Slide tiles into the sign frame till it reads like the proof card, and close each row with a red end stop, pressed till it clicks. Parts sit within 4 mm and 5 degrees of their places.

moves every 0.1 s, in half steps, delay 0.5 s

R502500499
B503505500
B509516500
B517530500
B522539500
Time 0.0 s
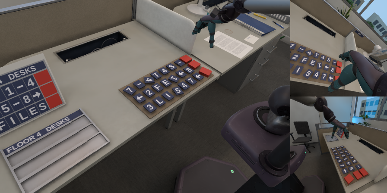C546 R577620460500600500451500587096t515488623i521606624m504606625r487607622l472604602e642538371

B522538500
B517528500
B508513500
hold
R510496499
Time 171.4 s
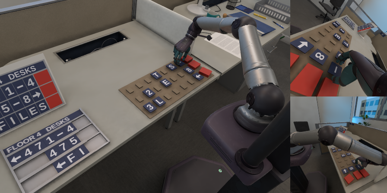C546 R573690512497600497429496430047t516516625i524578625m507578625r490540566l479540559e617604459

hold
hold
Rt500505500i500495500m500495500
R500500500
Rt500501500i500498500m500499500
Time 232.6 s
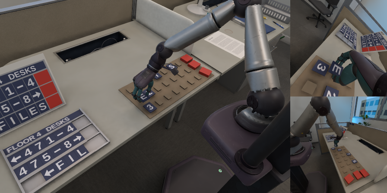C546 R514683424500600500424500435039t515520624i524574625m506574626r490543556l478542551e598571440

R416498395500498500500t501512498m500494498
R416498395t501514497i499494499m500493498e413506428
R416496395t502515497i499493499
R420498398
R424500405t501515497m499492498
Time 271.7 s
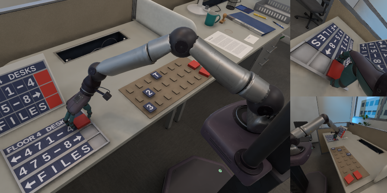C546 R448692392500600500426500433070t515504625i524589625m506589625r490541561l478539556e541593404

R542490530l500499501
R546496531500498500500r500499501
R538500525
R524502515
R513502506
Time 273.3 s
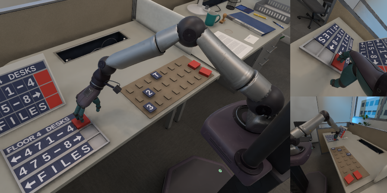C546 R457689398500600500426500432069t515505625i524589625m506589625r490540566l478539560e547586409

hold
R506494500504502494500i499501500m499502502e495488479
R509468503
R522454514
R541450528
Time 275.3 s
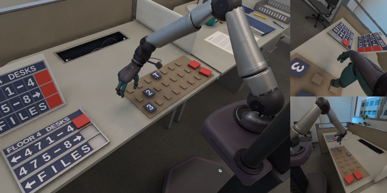C546 R500681433499600500427499432069t515505625i523589625m506589625r490540566l478539560e575570427

R611498587
R611498587500498500500e546508525
R611500587
R611500587
R611500587499498498500
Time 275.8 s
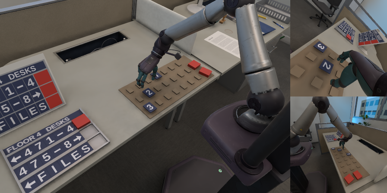C546 R523682452499600500428499431069t515505625i523589625m506589625r490540566l478539560e588568434

R611500587
R610500588
R609500586
R611500585502498499500e538536532
R611500585e536542532
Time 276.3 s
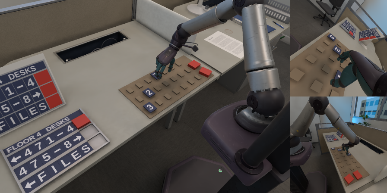C546 R546681471499600500429499430069t515505625i523589625m506589625r490540566l478539560e599570439

R609500586e537548534
R606500583500498500500e537554536
R600500578
R585502566
R568504551
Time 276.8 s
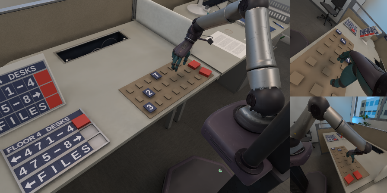C546 R570682490500600500430500429069t515505625i523589625m506589625r490540566l478539560e609576446

R547508535
R530512521
R514514510
R506514504
R502510499
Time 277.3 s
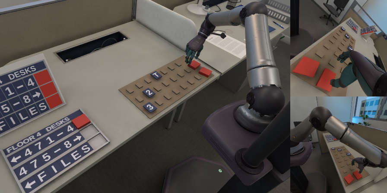C546 R590682507499600500430499428069t515505625i523589625m506589625r490540566l478539560e617586453

hold
hold
hold
hold
hold
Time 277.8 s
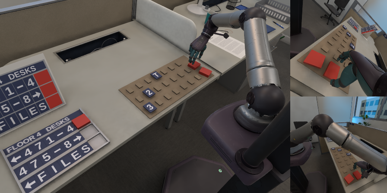C546 R596685511500600500430499428069t515505625i523589625m506589625r490540566l478539560e619592456

R497498499
R497500497
hold
hold
R499498498
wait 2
R499510498
R499522498500498500500
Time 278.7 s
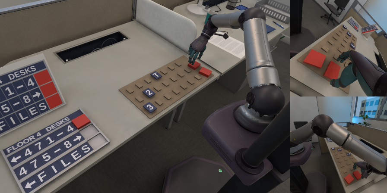C546 R595685510500600500430500428069t515505625i523589625m506589625r490540566l478539560e619593456

R501532497
R501530497
R501524496
R499514498
hold
R499502498
hold
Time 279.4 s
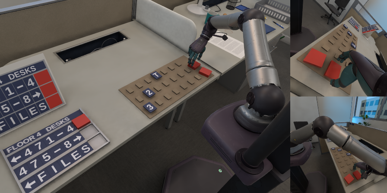C546 R595688510500600500431500428069t515505625i523589625m506589625r490540566l478539560e619595457

hold
hold
Rt500504500i500494500m500495500
hold
Rt500504500m500495500
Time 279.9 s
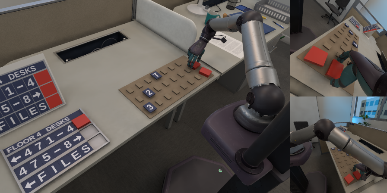C546 R595692510500600500431500428069t515505625i523589625m506589625r490540566l478539560e619597457

Rt500504500i500496500m500495500
Rt500508500i500496500
Rt501527496i499487499m500488497r500501498l501501498
Rt503544489i499479497m500481495r500500497
Rt504545488i499478496m500479494l501500497
Rt503541489i499477496r500500497l501500497
Rt502535492i498481497m499482496r500500497
R499492496t502528495i498484498m499485497r500500497l500500498
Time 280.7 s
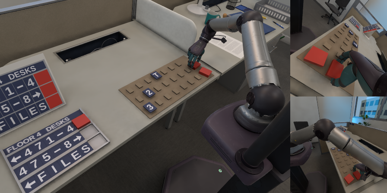C546 R595692510500600500431500428059t515509625i523583625m506583626r490540566l478539560e619597457

R499480496t501520497i499488499m499489498r500500497l500500498
R490464489t501515499i500491500m500492499l500500498
R477448474t501511499i500493500m500494499r500501497l500501498
R453444455t501509500i499494500l500501498
R432450434t501512499
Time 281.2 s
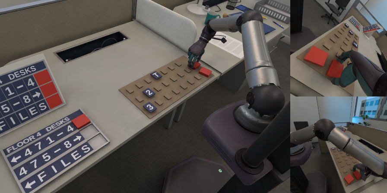C546 R595692510500600500431500428056t515511625i524582625m506582625r490540561l479539556e619597457

R416464419500502500500t501519498i499491499m500491499r499501499l500501499e465424459
R406480409t502528496i499487499m500488498r499502499e460430456
R402490404t502530495i499485498m500486497l500501499e459440459
R400496403t502529495i499486498m500487497e460450463
R400496403500502500500t502527496e461456465
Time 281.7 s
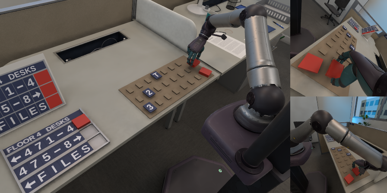C546 R590684506500600500431500428058t515509625i523582626m506582625r490541557l479540553e618589454

R400498403t502525496i499487498m500488497e461460465
R400498403t501523497i499488499m499489498e461466467
R400498403t501522497i499489499m499490498e459472467
R400496403t501520498i500490499m500491498e460476469
R402498404e458478470
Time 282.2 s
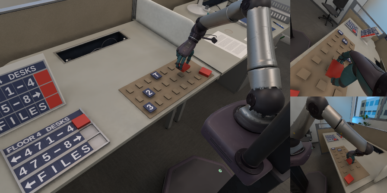C546 R570680487500600500430500428057t516510624i523582625m506582625r490543556l478542551e610575445

R401496405501502502500t501519498i500490499e458482470
R402498404e454486471
R400498403t501521498i499490499
R402498402498502501500
R402498402
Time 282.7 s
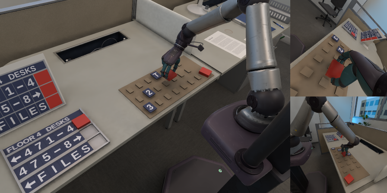C546 R549680466500600500430500429057t516509624i524582625m506582625r490543556l478542551e602567438

R401498405
R401498405501502502500t501522497i499489499m499490498
R401498405t502523497
R402498404e437504464
R402496404e434508461
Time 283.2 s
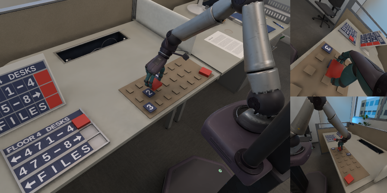C546 R527680446500600500429500430057t516509625i524582625m507582625r490543556l478542551e592564432

R402498404500502500500
R402498404
R402498404
R402496404
R401496405501502502500
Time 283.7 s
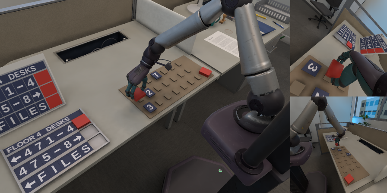C546 R506680426500600500428500430057t516509624i524582625m506582625r490543556l478542551e581564426

R401496405
R403498406
R408500408e435532437
R420504417
R433508432501502502500
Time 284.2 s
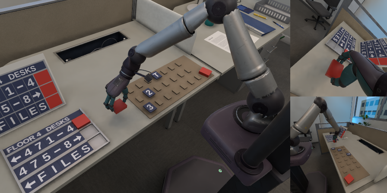C546 R485680406501600500428500431057t516509624i524582625m506582625r490543556l478542551e567568417

R452518451
R468526468
R481528481
R492524490
R499516496
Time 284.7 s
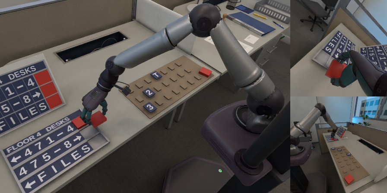C546 R465681387501600500427500432057t516509624i524582625m506582625r490543556l478542551e553574405

hold
Rt500523497
R502498499
hold
hold
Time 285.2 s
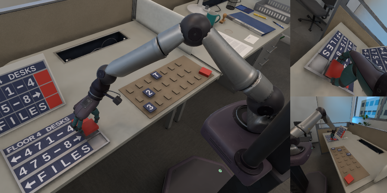C546 R459686381500600500426500432057t516509624i524582625m506582625r490543556l478542551e547580401

hold
hold
R504496501
hold
hold
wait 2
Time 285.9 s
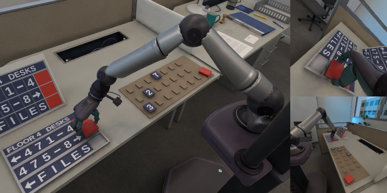C546 R459687381500600500426500432057t515509624i524582625m506582625r490543556l478542551e546581401

Rt502522497
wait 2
R503508497503502497500
R503516495508502491500
R502520493508502491500
R500516494506500494500
R499510498505500496500
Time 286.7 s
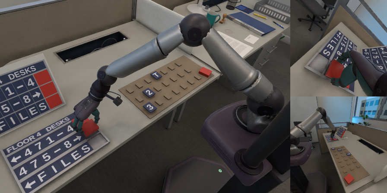C546 R459687381500600500426500432057t515509624i524582625m506582625r490543556l478542551e547580401

R497504499
R496500499
R496500499
R500500500495500504500
R503502501492500509500
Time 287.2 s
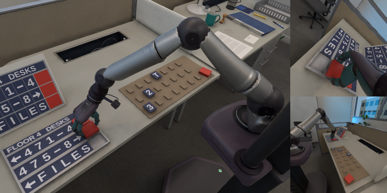C546 R459690380504600504426506433057t516509624i524582625m506582625r490543556l478542551e545582397

R505502503492500509500
R505502503494500508500
R504502501
R504502499497500503500
R504502499
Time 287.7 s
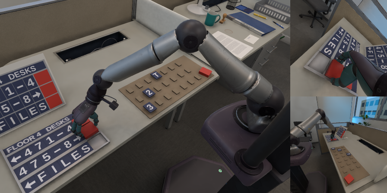C546 R458691380505600505426507433057t516509624i524582625m506582625r490543556l478542551e543583396

hold
hold
hold
Rt500511499i499494499m500495499
Rt501500500i500499500m500499500
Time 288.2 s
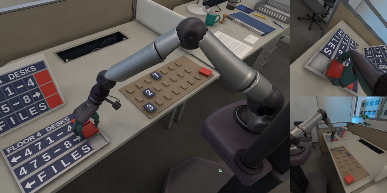C546 R458691380500600500426500433057t516509624i524582625m506582625r490543556l478542551e545584401

Rt500498500i500502500m500502500
Rt500496500i500504500m500504500
Rt500496500i500507500m500507500r500499502l500499501
Rt499497500r500499504l500499504
Rt499499500i500503500m500503500l500499503
Rt499501500r500499506l501499505
R502494499r500499505l501499504
R502490499r500499505l501499504
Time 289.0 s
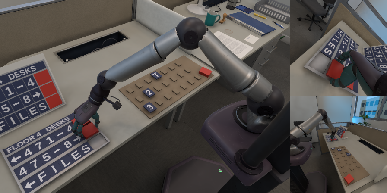C546 R458692380500600500426500433064t516506624i523584625m506584625r490543556l478542551e545584402

R503482501r500500502
R504478501r500500502
R513478506l500500501
R526482515
R540488525
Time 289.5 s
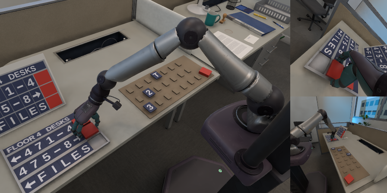C546 R458692380500600500426500433069t515505624i524589625m506589625r490541564l479539558e545584402

R548492530e526476521
R543498528
R532502519
R518502511
hold
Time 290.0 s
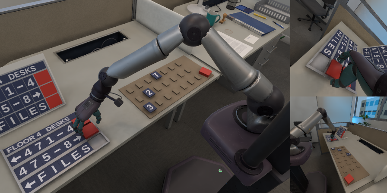C546 R461688382500600500426500433069t515505624i524589625m506589625r490541566l478539560e547581402

hold
hold
R505504503
R508512504500498500500
R508518504
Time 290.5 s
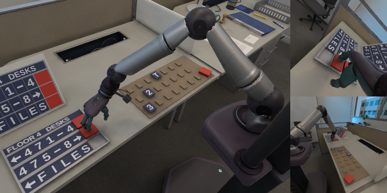C546 R467688386500600500426500433069t515505624i524589625m506589625r490541566l478539560e551577406

R505520503
R504522501
R504526501
R504526501
hold
Rm500501502
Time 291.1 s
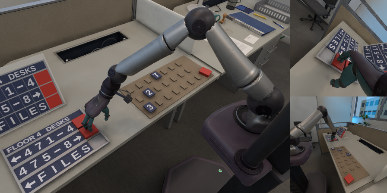C546 R468689387500600499426499432069t515505624i524589625m506589625r490541566l478539560e551578408

hold
hold
R506494500m500502502
R509470503i500502501
R523454513504506494500m500502502
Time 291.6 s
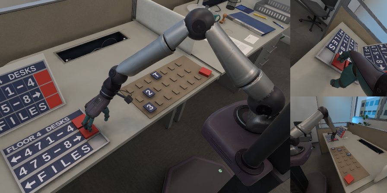C546 R468690387497600498427497432068t515505624i524588625m506588624r490541566l478539560e551580410

R543448528503512497500i500499500
R571460548502518499500m500499499
R589474563502522499500
R603486575502526499500e575450536
R609492580500530500500i500501500e580456538
R614496582499530498500
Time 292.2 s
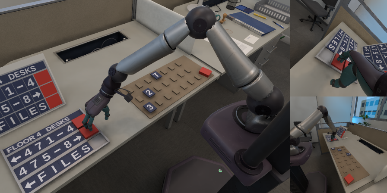C546 R468687388499600499426499433070t515505624i524590626m507590626r490541566l478539560e553577408

R614498582499530498500
R615500584499530498500
R614500582500530500500
R615500584500530500500
R614500582500530500500
